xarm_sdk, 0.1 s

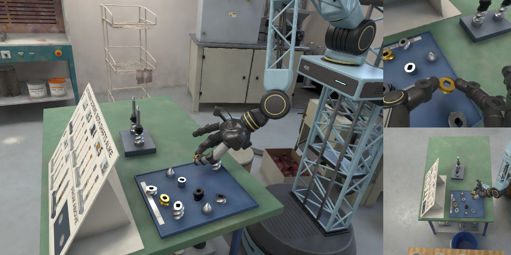R 720 250 67, 68 -23 -70, -32 -95 1, 25, tips 0 -26 175, 30 103 173, 0 23 178, -30 102 173. Camera 948 927 532, -24 -86 -46, -97 24 6
arm.set_servo_cartesian([720.3, 249.8, 67.1, 179.6, -45.6, -18.3])
arm.set_gripper_position(139)
arm.move_thumb(0.0, -25.5, 175.3)
arm.move_index(30.3, 102.6, 173.0)
arm.move_middle(0.0, 22.6, 177.7)
arm.move_ring(-30.3, 102.5, 173.0)

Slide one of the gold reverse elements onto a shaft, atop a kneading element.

arm.set_servo_cartesian([738.5, 212.7, 95.9, 180.2, -45.4, -12.3])
arm.set_gripper_position(57)
arm.move_thumb(0.0, -19.3, 173.4)
arm.move_index(30.3, 97.9, 175.4)
arm.move_middle(0.0, 12.5, 174.6)
arm.move_ring(-30.3, 98.0, 175.4)
